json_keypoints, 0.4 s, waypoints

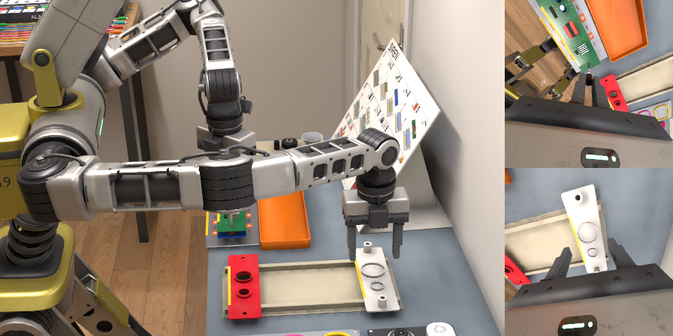R 593 -185 66, 0 0 -100, 100 -6 0, 68. L 344 -10 132, 0 0 -100, 71 -71 0, 13. Base. Camera 306 -1413 912, 5 88 -47, 100 -8 -5
{"right": {"points": [592.6, -185.2, 186.5, 549.1, -182.6, 66.3, 636.9, -187.8, 66.6]}, "left": {"points": [343.9, -10.0, 252.0, 355.2, -21.6, 132.0, 332.0, 1.6, 132.0]}, "base": [0.0, 0.0, 0.000]}

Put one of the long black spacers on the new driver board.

{"right": {"points": [593.6, -185.5, 186.2, 549.4, -182.6, 66.3, 637.2, -187.6, 66.1]}, "left": {"points": [342.5, -9.5, 220.9, 352.9, -19.7, 100.9, 332.7, 0.4, 100.8]}, "base": [-0.4, 0.0, 0.000]}
